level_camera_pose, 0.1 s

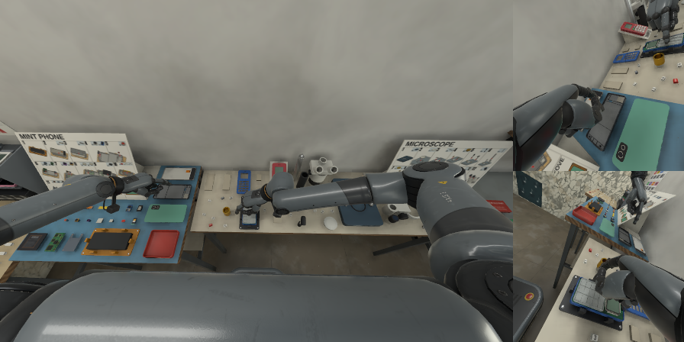R -17 690 261, 1 99 -12, -98 3 18, 0, tips 35 78 95, 30 110 120, 6 40 65, -13 37 60. L -409 617 310, 0 100 1, -58 1 -82, 0, tips 35 -77 95, 30 -110 121, 6 -40 65, -13 -37 59. Base. Camera 756, 0 83 56, 100 0 0
R496672315501599488402503518000t500500500i500500500m500500500r500500500 L398654327500600501442501418000t500500500i500500500m500500500r500500500 B500500500

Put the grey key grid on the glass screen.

R496672313499599490405503531000t500500499r500499500 Lm500501500
